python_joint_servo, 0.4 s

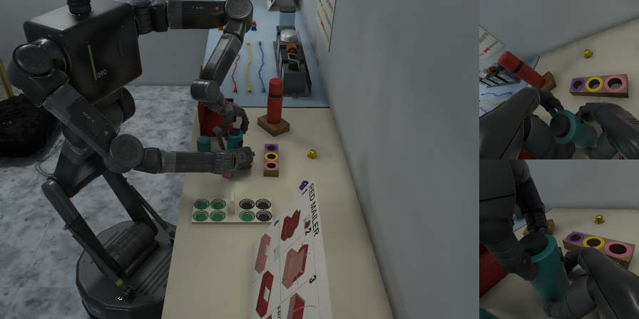R joints 47 -4 -77 48 110 -40 -18, 382 218 823, -58 50 -65, 65 76 0, 51, tips 16 13 124, 24 80 125, 6 79 125, -10 43 56, -22 42 51. L joints 92 34 -124 119 -120 95 -22, 374 224 916, -1 0 -100, -39 -92 0, 53, tips 17 -12 125, 24 -81 125, 6 -80 126, -10 -42 56, -22 -42 51. Torso joints 382. Base. Camera 1011 -866 1778, -39 69 -61, 87 49 0
right.servo_j([0.819, -0.062, -1.343, 0.834, 1.927, -0.698, -0.317])
right.gripper.move(0.051)
right.move_thumb(0.016, 0.013, 0.124)
right.move_index(0.024, 0.080, 0.125)
right.move_middle(0.006, 0.079, 0.125)
right.move_ring(-0.010, 0.043, 0.056)
right.move_little(-0.022, 0.042, 0.051)
left.servo_j([1.614, 0.598, -2.159, 2.074, -2.086, 1.660, -0.382])
left.gripper.move(0.053)
left.move_thumb(0.017, -0.012, 0.125)
left.move_index(0.024, -0.081, 0.125)
left.move_middle(0.006, -0.080, 0.126)
left.move_ring(-0.010, -0.042, 0.056)
left.move_little(-0.022, -0.042, 0.051)
torso.move(0.382)
base.move(0.000, 0.000, 0.000)

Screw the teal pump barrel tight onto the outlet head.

right.servo_j([0.821, -0.066, -1.341, 0.825, 1.930, -0.705, -0.323])
right.gripper.move(0.036)
right.move_thumb(0.016, 0.048, 0.115)
right.move_index(0.022, 0.062, 0.122)
right.move_middle(0.006, 0.063, 0.121)
right.move_little(-0.022, 0.042, 0.050)
left.servo_j([1.639, 0.608, -2.146, 2.096, -2.067, 1.675, -0.392])
left.gripper.move(0.063)
left.move_thumb(0.016, -0.007, 0.125)
left.move_index(0.024, -0.087, 0.125)
left.move_middle(0.006, -0.086, 0.126)
left.move_ring(-0.010, -0.040, 0.058)
left.move_little(-0.022, -0.041, 0.052)
